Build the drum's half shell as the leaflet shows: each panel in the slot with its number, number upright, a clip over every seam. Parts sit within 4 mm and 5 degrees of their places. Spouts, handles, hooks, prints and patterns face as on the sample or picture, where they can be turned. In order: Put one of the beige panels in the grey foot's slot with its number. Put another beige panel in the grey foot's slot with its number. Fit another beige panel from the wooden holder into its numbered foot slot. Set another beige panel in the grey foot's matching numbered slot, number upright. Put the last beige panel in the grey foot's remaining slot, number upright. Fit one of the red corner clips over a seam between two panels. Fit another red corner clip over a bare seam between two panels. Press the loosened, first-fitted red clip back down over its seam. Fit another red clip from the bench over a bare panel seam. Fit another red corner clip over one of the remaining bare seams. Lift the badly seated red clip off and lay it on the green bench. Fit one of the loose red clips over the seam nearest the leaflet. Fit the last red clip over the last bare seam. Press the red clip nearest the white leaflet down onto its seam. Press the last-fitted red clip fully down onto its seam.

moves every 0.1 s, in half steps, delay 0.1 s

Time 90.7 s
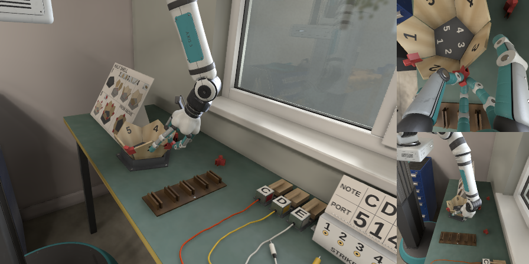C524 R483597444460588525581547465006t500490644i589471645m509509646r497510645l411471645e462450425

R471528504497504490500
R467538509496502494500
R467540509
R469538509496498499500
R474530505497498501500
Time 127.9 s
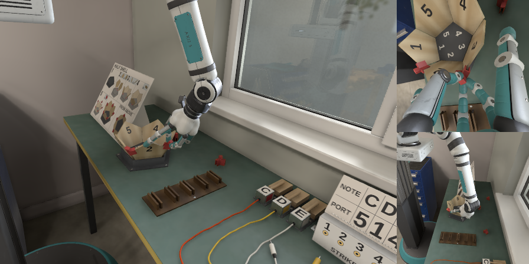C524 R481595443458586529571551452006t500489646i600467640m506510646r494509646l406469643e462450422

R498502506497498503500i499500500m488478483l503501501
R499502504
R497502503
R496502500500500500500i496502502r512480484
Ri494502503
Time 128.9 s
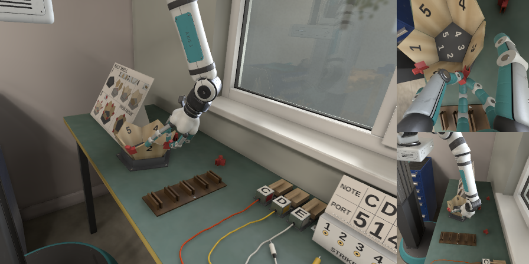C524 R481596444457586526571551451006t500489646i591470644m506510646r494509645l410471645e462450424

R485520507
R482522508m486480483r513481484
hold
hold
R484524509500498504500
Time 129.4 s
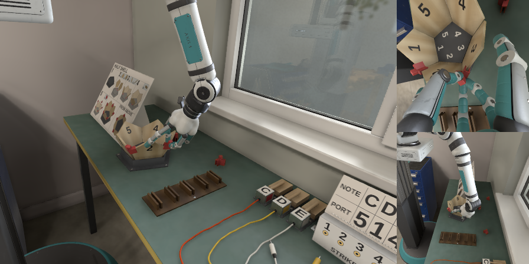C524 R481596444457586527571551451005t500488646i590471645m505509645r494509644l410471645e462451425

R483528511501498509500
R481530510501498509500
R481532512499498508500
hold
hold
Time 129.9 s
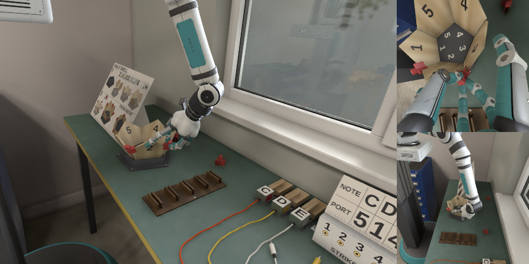C524 R481597444452583526569555453005t500488646i590471645m505508644r494508644l410471645e463455425

R486520508
R494510504
R499506502
R504504501
hold
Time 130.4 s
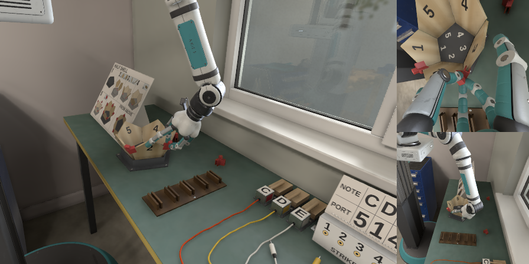C524 R481597444450583526569556453005t500488646i590471645m504508644r494508644l410471645e463456424

hold
R501502498
R498502495
R498504493
R497506490
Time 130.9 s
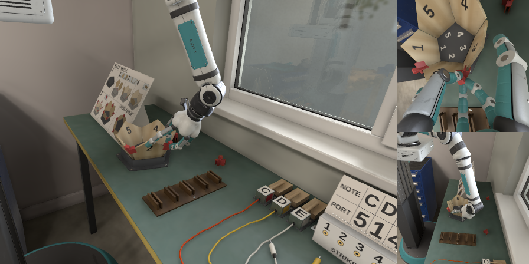C524 R481597444451583526569556453005t500487646i590471645m505508644r494508644l410471645e463456424

hold
hold
hold
hold
R498502499t500522485m490485488r509486489
R498498499t500508496m496495497r503495497
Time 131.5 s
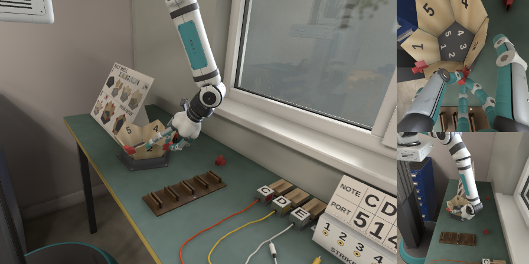C524 R481597443451583526569556453005t500487646i590471645m505508645r495508644l410471645e463456423

R500494500500502496500t500499500m501500500r500500499
R501490498503504493500r500500499
R499488497503504493500t500500499m500500499r500500499
R496492499503504493500t500500499m500500499
Rt500498499m501502499r499502500
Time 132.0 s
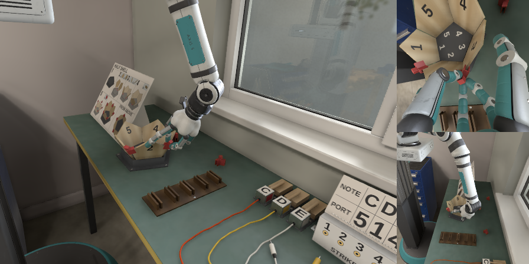C524 R481596443455585529570553452010t500485647i590471645m507510645r493510645l410471645e463452423

R498496499t500494499i508498496m504505500r496505500l492497496
Rt500493500i513496492m505506501r495506501l485495491
Rt500495500i513496492l484495490
Ri512496491m503504501r497503501l486496490
R496500499501500498500i510497493r499502501
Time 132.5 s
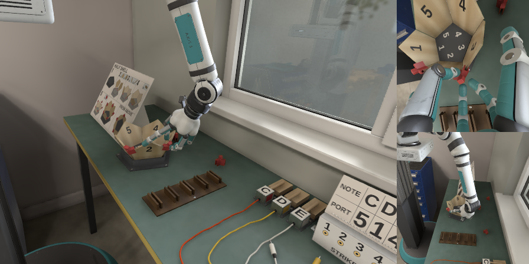C524 R481595443456585529570553452025t500478646i602467637m512516646r488516646l396466636e463451422

R493502497504504491500t500500501i508497494l494498495
R490504494506508485500i505498496r499501501
Rt500501500
R497500497501502496500
hold
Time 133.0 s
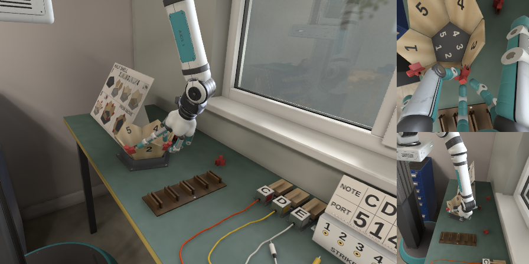C524 R480596442464587533572549451028t500478647i612464630m513518646r487518647l388464630e462448420

Rl499500499
Rt500501500m500499500r501498500
Rt500505500m498497500r503496500
hold
Rt500505500m497497500r504496499
Rt500505500m497497500r504495499
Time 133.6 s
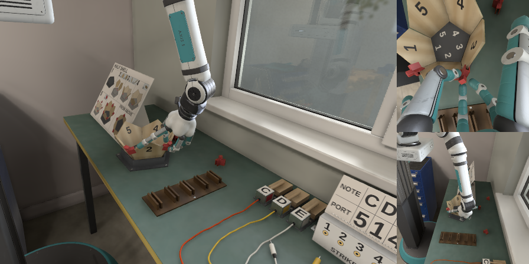C524 R480596442464587534572549451021t500482647i612463630m512516646r489515647l387464629e462448420

Rt500505500m497497500r503496500
Rt500505500m497496500r503496500
Rt500500499m498496500r499500500
Rt500499499m497496500r499500499
Rt500507496m498496497r504494496l501500501
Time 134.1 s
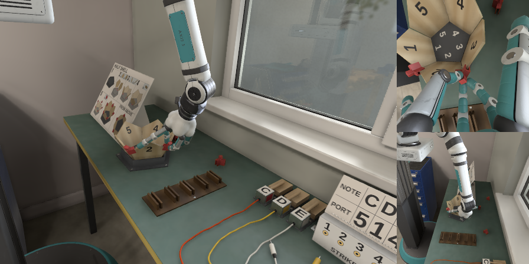C524 R480596442464587534572549451011t500487647i612463630m508512647r492511647l387464629e462448420

Rt500519489i498501502m492489491r510486491l505501504
Rt500528482i495502505m488483485r515480485l506502505
Rt500528479i493502506m486480483r515478482l506502505
Rt500527480i493502506l506502505
Ri494502505r513478482l506502505
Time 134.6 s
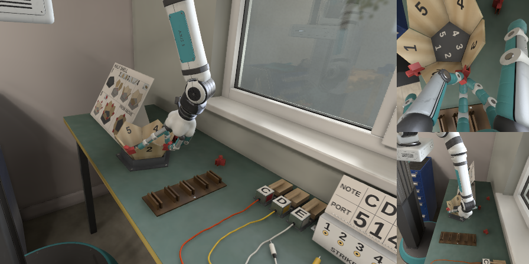C524 R480596442464587534572549451007t500489646i608465634m506511646r494510646l393465634e462448420

Ri494502504m487480483l506502504
Rr513477482l506502504
Ri497501502l507502504
R499498504497498501500i495502503m488480484l507502504
R496498509496498505500i494502503l507502504
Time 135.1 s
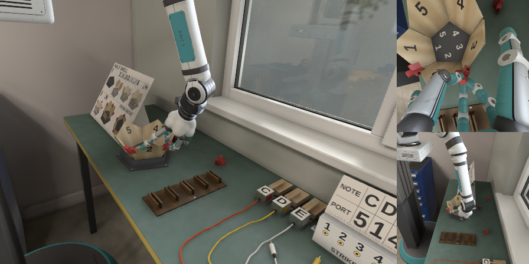C524 R480596442464587533572549451007t500489646i600468640m506510645r494510646l402468640e462448420

R496504509496496505500i496501502l506502503
R495508507498496506500i496501502l505502503
Ri495502502
R494508504
hold
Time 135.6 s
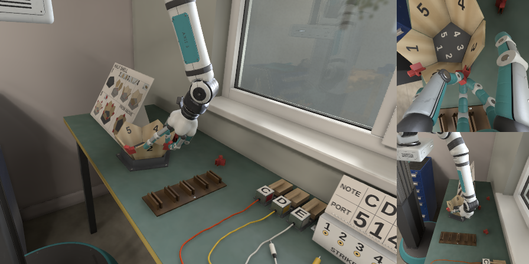C524 R480597444460586530571550451006t500489646i592470644m506510645r494510646l410471645e462450422

hold
Rt500526481m489480485r512477482
hold
R492508505
R489512506497500501500
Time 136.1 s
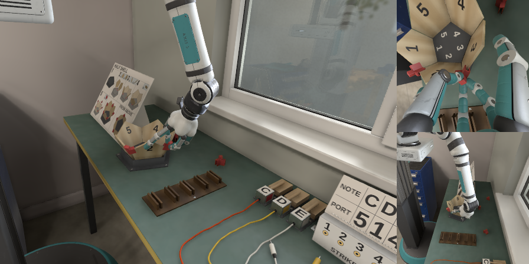C524 R481597444459586530571550452006t500489646i589471645m506510645r494509646l411471645e462450423

R488516508
R486518510499498502500t500527480m487481484r514479483
R486518510
hold
hold
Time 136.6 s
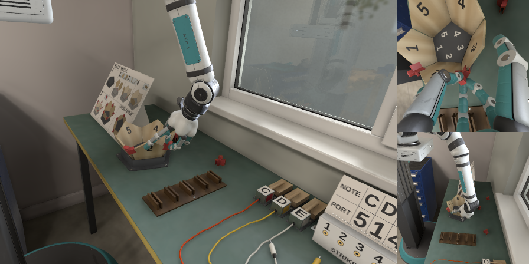C524 R480597444459586529572551452006t500489646i589471645m506510645r494509645l411471645e463451423

R486520510
R486522510497500501500
R485524511
R485524511497498501500
hold
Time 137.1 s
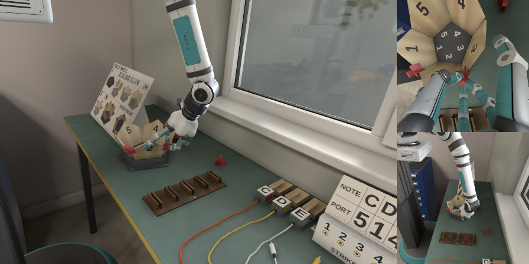C524 R480598444458586528572550452005t500489645i589471645m504510644r495510645l411471646e463452424

hold
R485526511499500502500
R484528513497500503500
R484528513
R482528513497498501500
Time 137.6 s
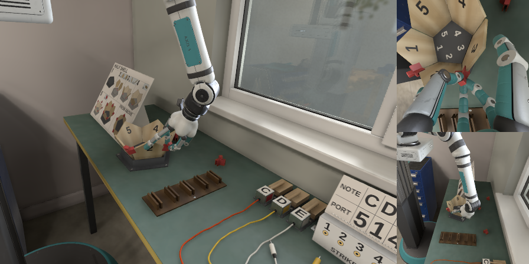C524 R480598445457586526571551452005t500489645i589471645m504510644r495510645l411471646e462453425

hold
hold
R483528511
R481530510497500501500
hold
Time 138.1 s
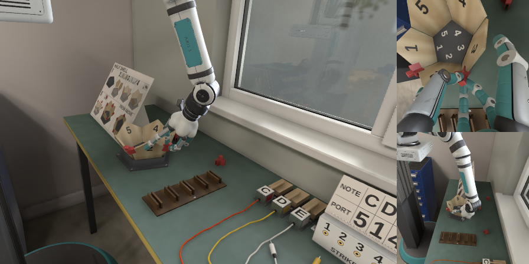C524 R480599445456586525572550452005t500489645i589471645m504510644r495510645l411471646e462454426

R479532509
R479532509499500502500
R479530509
R483522506
R487514501500502500500
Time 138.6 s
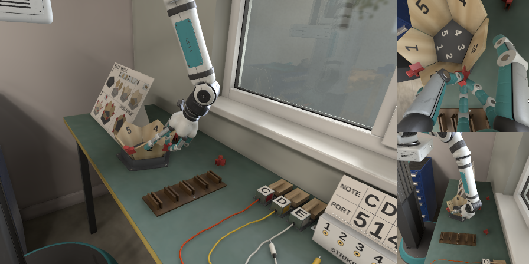C524 R480599445455586524571551452005t500489645i589471645m504510644r496510645l411471646e463454426

R492508499
R493504497
R494502498
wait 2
Rt500515491m494490493r507489492
Rt500500499m499500500r500499500
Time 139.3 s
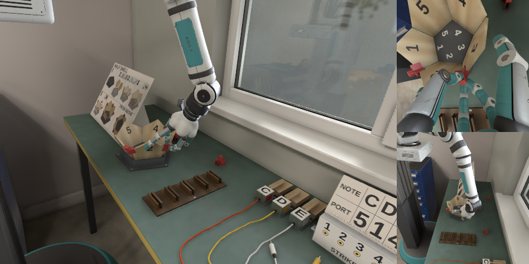C524 R480599445455586525571551451006t500489646i589471645m505510645r496510645l411471646e463453425

Rt500499500m500501500r499500500
Rr499500500
R494504500t500500499m501500499r499500499
Rt500499500i502499499m501501500r499501500l498499499
Rt500495500i503499499m503503500r497504500l497499499
Rt500491501i513496493m505505501r495506500l487496493
Rt500490501i516495490r495505500l484495489
Rt500494501i515495490r496503501l486495490
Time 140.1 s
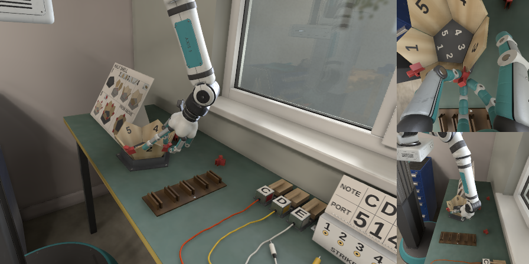C524 R480599445455586525571551451021t500480646i597469641m510515645r491516646l402468641e463454425

Rt500499501i511496492m502502501l494498495
Rt500501500i507498494l495498496
Ri503499497l495498496
Ri503499497r499500500l494498495
hold
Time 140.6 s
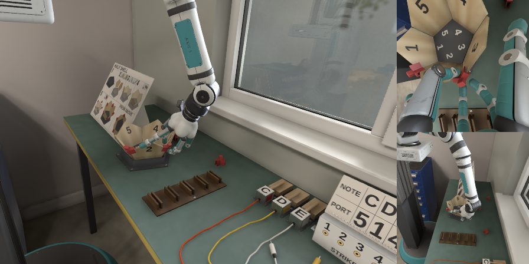C524 R480599445455586525571551451027t500478646i610465632m512518647r488517647l391464632e463454425

hold
R507468492
R515438482503504499500
R507432477511516500500
R487442473516528502500
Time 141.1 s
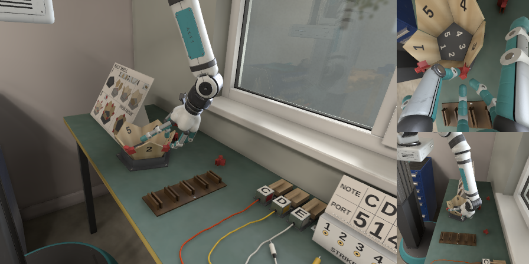C524 R482591442457586528570551450027t500478646i612464630m512518647r487517647l387463629e462448423

R469460473520540503500
R455478477523548502500
R443488476523558502500
R435490475518566503500
R429494473511570504500
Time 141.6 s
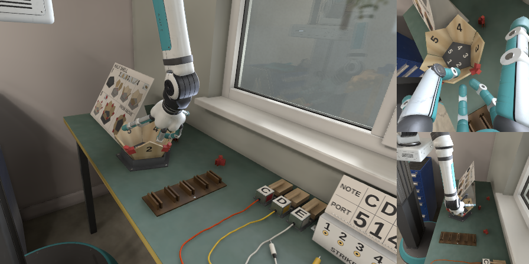C524 R472583436476577560542564435027t500478646i612464630m512518647r487517647l387463629e459437406

R426500474505570504500
R428508475498564506500
R430516475490556509500
R433524479483548511500
R438528483481540512500
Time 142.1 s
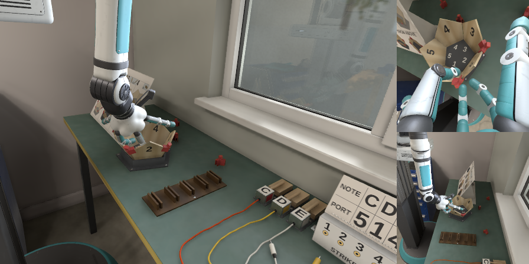C524 R453585429510577563495563423027t500478646i612464630m512518647r487517647l387463629e454435388

R455534494481528510500
R471536502486516508500
R485524505492506505500
hold
hold
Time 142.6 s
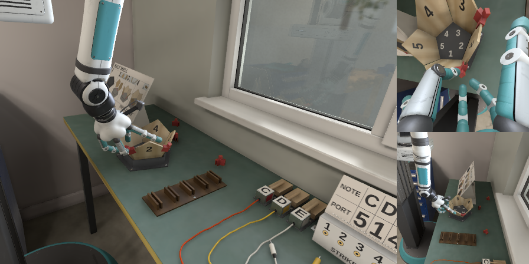C524 R445593428514585550476552418027t500478646i612464630m512518647r487517647l387463629e456440389

hold
R500506504
R502514511
R502516516
R503516514
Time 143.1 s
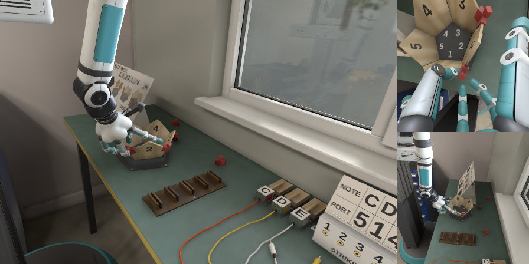C524 R445595430514585550476552418027t500478646i612464630m512518647r487517647l387463629e457442391

hold
hold
R498498499
hold
Rt500501500i501499499m499499500r501499500
Rt500505500m497496500r503496500
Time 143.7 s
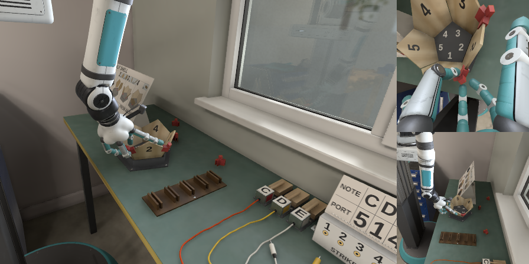C524 R445597431514585550476552418027t500478646i612464630m512518647r487517647l387463629e458444393

hold
Rt500505500i501500499m497496500r503496500
Rt500505500m497495500r503496500
Rt500505500r503496500
Rt500505500m497495500r504496500
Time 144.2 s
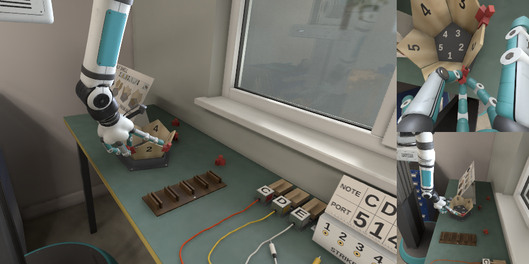C524 R445597431514585550476552418013t500485647i611464630m509512647r491512647l387463629e458444393

Rt500501500m497495499r501499499
Rt500506497m496495497r504495497l501500500
Rt500517489i499500501m491488490r509487490l503501503
Rt500526481i496501504m486481483r514480484l506502505
Rt500527479i493502506m486479482r515479482l506502505
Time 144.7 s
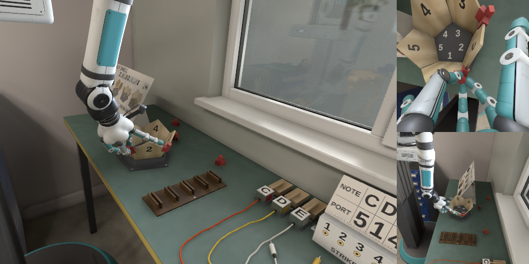C524 R446597431514585550476552418007t500488646i610464631m506510646r493510646l389464631e458444393

Ri493503506l506502505
Ri494502505r514479483l506502505
Ri495502503l506502504
Ri497501502m487479482l506502504
Ri498501502r513479483l506502504
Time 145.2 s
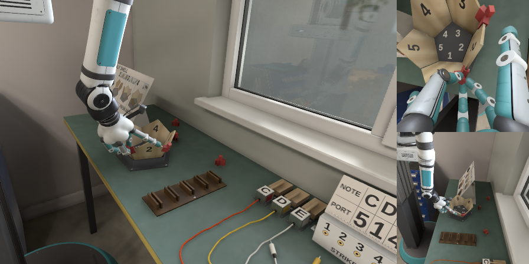C524 R446597431514585550476552418006t500489645i600467639m506510646r494510646l399467639e458444393

Ri495502503l507502504
R500500500502500501500i497501502l506502504
R504502500501498503500i500500499l505502503
R504506501501498503500
R503510503501498503500
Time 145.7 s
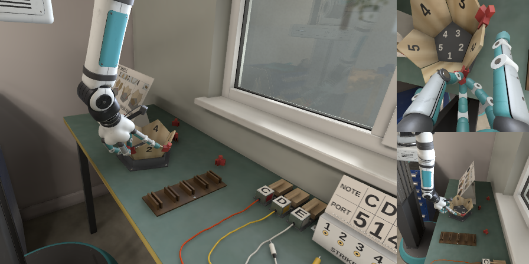C524 R446597431513585551476552418006t500489645i595470643m506509646r494509646l407470644e458444393

R502512505
R502514507
R501514509t500526481m488479483l501500500
Rm486480483r514480483
hold
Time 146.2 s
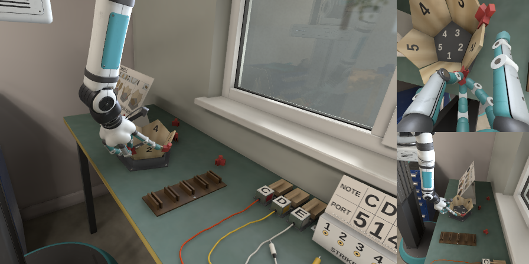C524 R446598431512585552476553419006t500489645i595469643m506509645r494509645l409470645e458445393

Rl502501501
hold
R503512510
R502516511
R501518513498502499500
R501518513499502497500
hold
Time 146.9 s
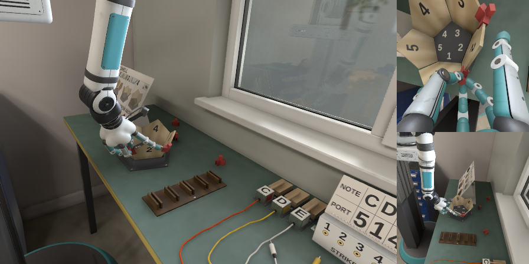C524 R447598431512585551476553419006t500489645i595469643m506509645r494509645l411471645e459446394

hold
hold
R501516513498500499500
R499518515498502499500
R499520515499502497500
R499520515499502497500
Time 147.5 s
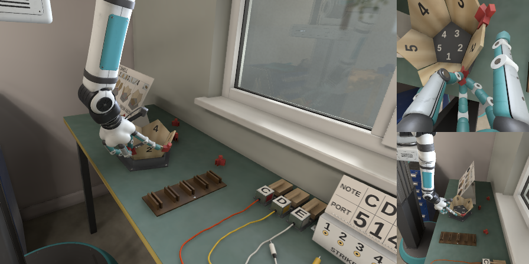C524 R446599431514585551476553419006t500489645i595469643m506509645r494509645l411471645e459446394

R499522515
R498522516498500499500
R499522515498500499500
hold
hold
